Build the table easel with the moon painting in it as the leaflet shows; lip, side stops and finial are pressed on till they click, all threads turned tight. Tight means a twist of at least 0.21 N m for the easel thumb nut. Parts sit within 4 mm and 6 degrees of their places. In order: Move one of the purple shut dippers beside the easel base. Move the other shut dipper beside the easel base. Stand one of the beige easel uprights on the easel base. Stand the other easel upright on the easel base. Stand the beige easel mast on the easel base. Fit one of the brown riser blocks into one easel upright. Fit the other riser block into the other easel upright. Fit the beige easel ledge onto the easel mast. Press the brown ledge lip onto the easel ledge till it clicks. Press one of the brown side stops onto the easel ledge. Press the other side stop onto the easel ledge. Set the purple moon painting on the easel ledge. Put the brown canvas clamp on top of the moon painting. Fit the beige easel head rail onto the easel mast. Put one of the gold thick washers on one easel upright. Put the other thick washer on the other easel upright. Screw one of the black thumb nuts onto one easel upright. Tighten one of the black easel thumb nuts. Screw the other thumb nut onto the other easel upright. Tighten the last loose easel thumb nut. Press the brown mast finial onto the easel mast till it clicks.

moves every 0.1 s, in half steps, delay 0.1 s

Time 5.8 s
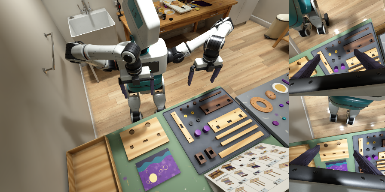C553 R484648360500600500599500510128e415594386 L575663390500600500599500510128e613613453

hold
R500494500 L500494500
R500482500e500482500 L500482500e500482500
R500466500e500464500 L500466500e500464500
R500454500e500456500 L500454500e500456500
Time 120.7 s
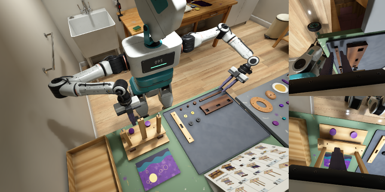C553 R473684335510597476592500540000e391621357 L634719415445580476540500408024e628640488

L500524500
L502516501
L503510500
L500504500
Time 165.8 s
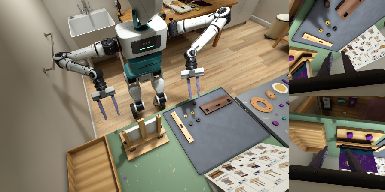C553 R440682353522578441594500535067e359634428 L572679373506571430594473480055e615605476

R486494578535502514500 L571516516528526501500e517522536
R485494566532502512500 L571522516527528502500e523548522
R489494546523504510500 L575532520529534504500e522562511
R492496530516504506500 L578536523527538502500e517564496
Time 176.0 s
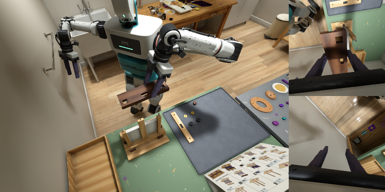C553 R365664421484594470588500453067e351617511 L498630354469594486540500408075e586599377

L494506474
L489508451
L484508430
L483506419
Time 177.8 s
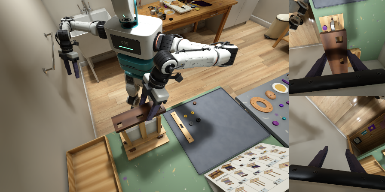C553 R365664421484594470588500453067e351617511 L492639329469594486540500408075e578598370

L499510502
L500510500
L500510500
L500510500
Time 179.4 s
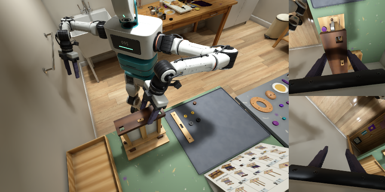C553 R365664421484594470588500453067e351617511 L492649329469594486540500408075e580601370

L500510500
L500510500
L500510500
L500510500
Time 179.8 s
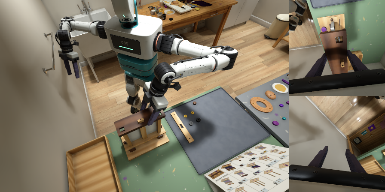C553 R365664421484594470588500453067e351617511 L492651329469594486540500408075e580602370

L500510500
L500510500
L499510502
L499508502
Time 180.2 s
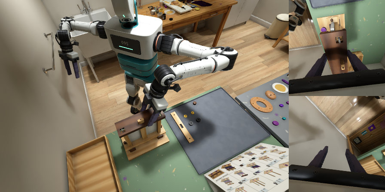C553 R365664421484594470588500453067e351617511 L492654329469594486540500408075e581603370

L502508501
L502508501
L500504500
hold
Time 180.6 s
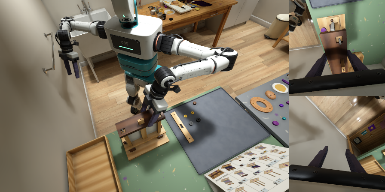C553 R365664421484594470588500453067e351617511 L493656329469594486540500408075e581604370

hold
hold
L500512500
L500528500e503502503
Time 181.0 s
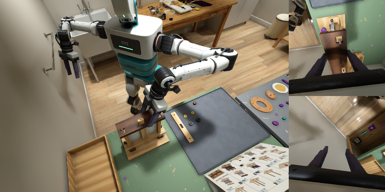C553 R365664421484594470588500453067e351617511 L492656329469594486540500408075e581604370

L500542500500498500500
L500544500
L502536501
L502524501
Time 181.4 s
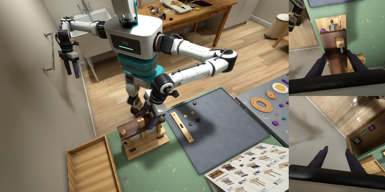C553 R365664421484594470588500453067e351617511 L492665329469594486541500409075e581605370

L499516502
L500510500
hold
L500500500
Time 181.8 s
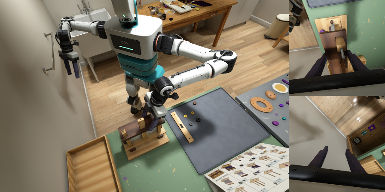C553 R365664421484594470588500453067e351617511 L493669329469594486541500409075e582607370

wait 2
L500500500500500500510
L500498500500500500508
L500498500
hold
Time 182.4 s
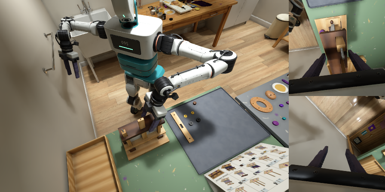C553 R365664421484594470588500453067e351617511 L492669329469594486541499409083e582607370

L502498501
L507488504
L519470509
L538444517500502500500
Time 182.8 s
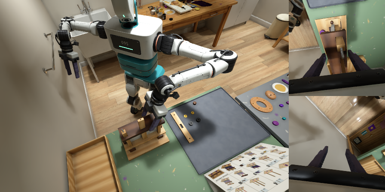C553 R365664421484594470588500453067e351617511 L495665330469594485541499409083e583607371

L553422525
L566414533
L575418541
L569436539503498500500
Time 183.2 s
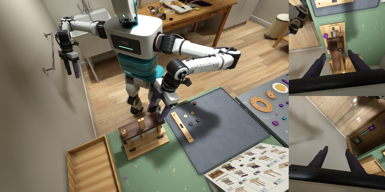C553 R365664421484594470588500453067e351617511 L509648336469594485540499409083e592611380

L556454530503494500463
L541478520504482498500
L534502513507468498500
L538530511510454498500
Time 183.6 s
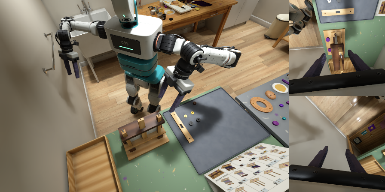C553 R365664421484594470588500453067e351617511 L519642341471594484553502415068e595615385

L545554512511444496500
L548574515510440495500
L548588515508438494500e517546541
L549598513508438494500e516548543
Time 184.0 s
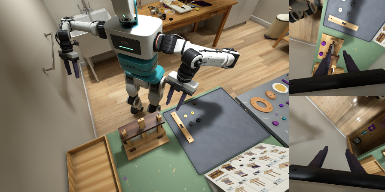C553 R365664421484594470588500453067e351617511 L528655344481596480581504442046e599621391

L546604514508438497500
L545610515508438497500
L544612514507438495500
L541616514507438495500e506510526
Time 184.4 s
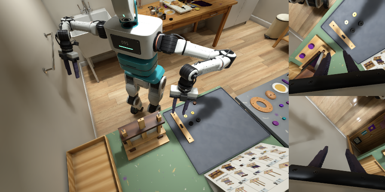C553 R365664421484594470588500453067e351617511 L540682347495598480600503493046e603630403

L536616513507438495500e505500512
L533612510505442497500e501474493
L526604509504452498500e500464482
L515576507503472500500e497468476
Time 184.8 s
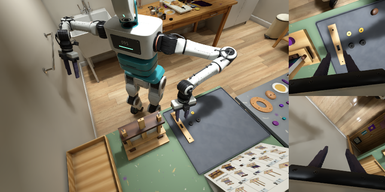C553 R365664421484594470588500453067e351617511 L547707349506599485594500535046e603626402

L504546501500488500500
L500522500
hold
hold
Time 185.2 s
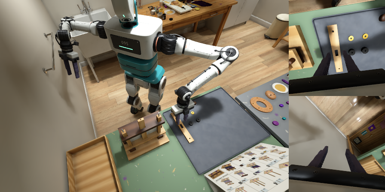C553 R365664421484594470588500453067e351617511 L548714350507599486592500540046e602624399

hold
hold
L498510499
L497522500
L497536500e494488476
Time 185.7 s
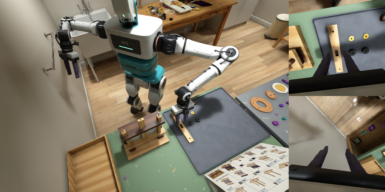C553 R365664421484594470588500453067e351617511 L547716350507599486592500540046e602623398

L497542500500500503500e491486474
L497534500
L500522500
L500514500
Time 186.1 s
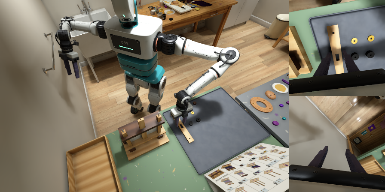C553 R365664421484594470588500453067e351617511 L547724350506599486592501540046e600621393

L500510500
L500506500
hold
hold
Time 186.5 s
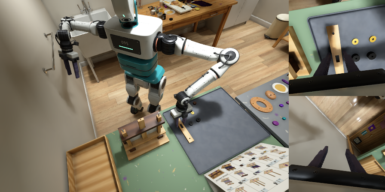C553 R365664421484594470588500453067e351617511 L547725350506599486592501540046e599621392

L500500500500500500481
hold
hold
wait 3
L500496500
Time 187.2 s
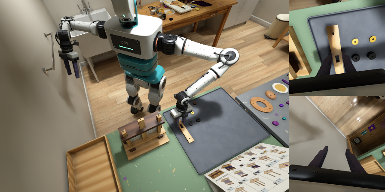C553 R365664421484594470588500453067e351617511 L547725350506599486592501540035e599621392

L500484500
L500468497500502500500
L501446493500510500500
L499428486500520500500
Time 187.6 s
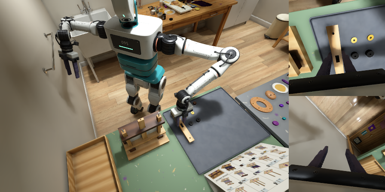C553 R365664421484594470588500453067e351617511 L547718349505599486593501537035e601621396

L494420479501528498500
L489416472501532498500
L485412468500534500500
L479412469500536500500
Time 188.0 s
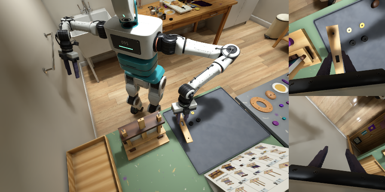C553 R365664421484594470588500453067e351617511 L545702344502599485599500517035e602621399

L475410468500536500500
L472408465498534499500
L468410467498534499500
L465410467500534500500
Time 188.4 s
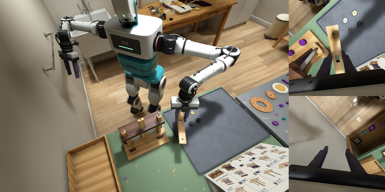C553 R365664421484594470588500453067e351617511 L538679336498599485599500486035e599619392

L461412466500536500500
L457414468500536500500
L455414469500534500500
L452416469500534500500e458464448
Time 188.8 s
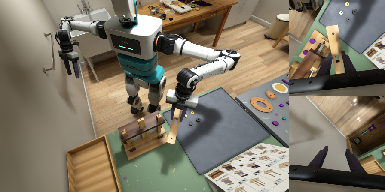C553 R365664421484594470588500453067e351617511 L530661330494599487593501463035e594616383

L448422471498534499500e454458449
L444426473497534500500e451460453
L442434476499534502500e449464456
L442440479500534500500e444464457
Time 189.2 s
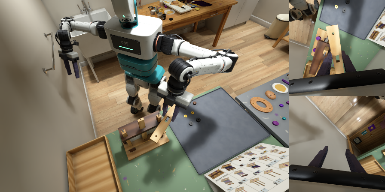C553 R365664421484594470588500453067e351617510 L518644324491599489580501440035e584608371

L438448483500536500500
L434460488499536502500
L433476495499534502500
L433490501499532502500
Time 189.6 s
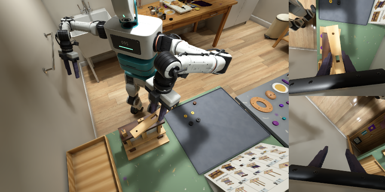C553 R365664421484594470588500453067e351617510 L502633321487599492557501418035e568600362

L438508507500530500500
L450522512500526500500
L468528509499516502500
L485526505499506502500
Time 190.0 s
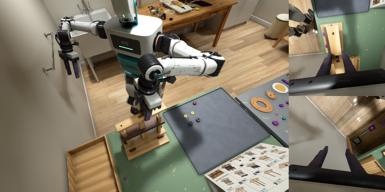C553 R365664421484594470588500453067e351617510 L491637323486599494541501409035e562600358

L496516502
hold
hold
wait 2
L502502501
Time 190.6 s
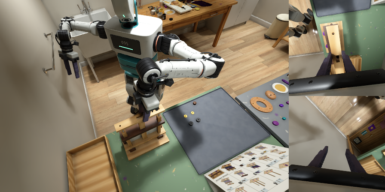C553 R365664421484594470588500453067e351617511 L490639324486599494541501409035e562601358

L502506501498502499500
L501510498
L500510500500500500500
L500510500
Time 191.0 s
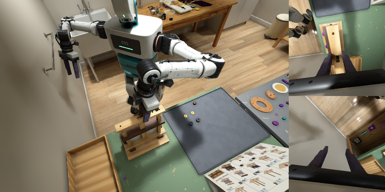C553 R365664421484594470588500453067e351617511 L491641324486599494540500408035e563602358

L500512500
L500512500
L500510500
L500510500
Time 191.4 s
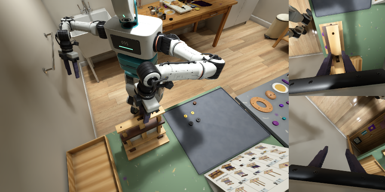C553 R365664421484594470588500453067e351617511 L491644324486599494540500408035e564603358

L500510500
L500512500
L502512501
L502510501
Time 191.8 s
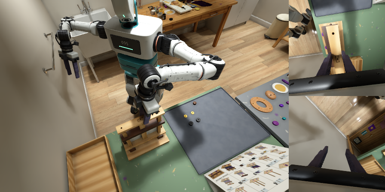C553 R365664421484594470588500453067e351617511 L491646324486599494540500408035e564604358

L500510500e503496503
L500512500
L500510500
L500510500
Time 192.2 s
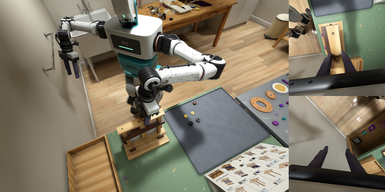C553 R365664421484594470588500453067e351617511 L491649324486599494540500408035e565604359

L500510500
L500512500
L500512500
L500510500
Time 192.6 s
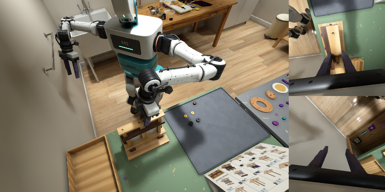C553 R365664421484594470588500453067e351617510 L491651324486599494540500408035e565605359

L500510500
L500510500
L500508500
hold
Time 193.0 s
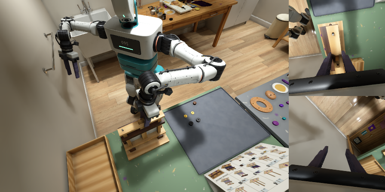C553 R365664421484594470588500453067e351617510 L491654324486599494540500408035e566606359

hold
hold
L500502500500500500510
L500502500500500500509
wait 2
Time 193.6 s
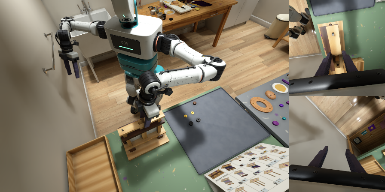C553 R365664421484594470588500453067e351617511 L491654324486599494540500408045e566606359

L502492501
L502478501
L503454500
L506428502
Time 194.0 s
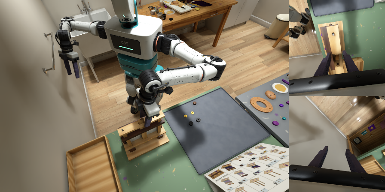C553 R365664421484594470588500453067e351617511 L491649324486599494540500408044e565604359

L509424505500498500500
L512438510500494500500
L526462519501484498488
L546488535503472500500e540496524
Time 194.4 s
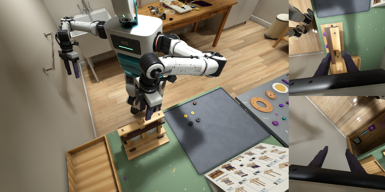C553 R365664421484594470588500453067e351617511 L495635326487599493546500411044e565600360

L563512549506458500500
L578534557507448498500
L582554558508444497500
L581566557508442497500
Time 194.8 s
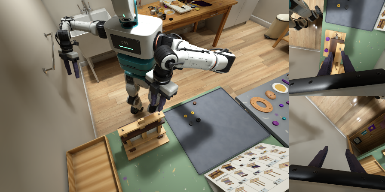C553 R365664421484594470588500453067e351617511 L511642338490599492575502434032e581606369

L578574554508442497500
L576580550508444497500
L573584547510446498500
L570586545508446497500
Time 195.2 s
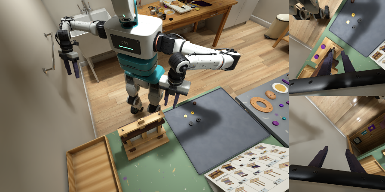C553 R365664421484594470588500453067e351617511 L528659349495600495596504472032e595616385

L567588542507446495500
L564590539505446497500e534534583
L564594536504446498500e529534586
L562594535504448498500e522522582
